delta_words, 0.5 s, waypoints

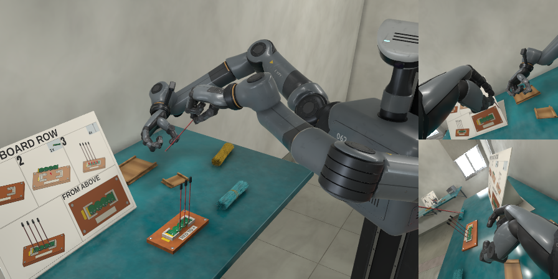R -95 618 1259, 57 47 -67, -80 15 -58, 19, tips 17 22 108, 26 70 109, 6 44 74, -13 40 67. L -13 469 1143, -39 88 29, 81 47 -34, 0, tips 16 -38 122, 24 -52 124, 6 -45 63, -14 -43 56. Camera 764, 2 42 91, 100 -5 0

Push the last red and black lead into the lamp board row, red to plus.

R right 7 up 41 away 41 tipnear 2 cw 7 tipleft 4 open 1t500500500i499500500m500500500r500500499 L left 51 down 39 near 92 tipnear 1 ccw 11 tipright 18t501493498i500506498r500500500
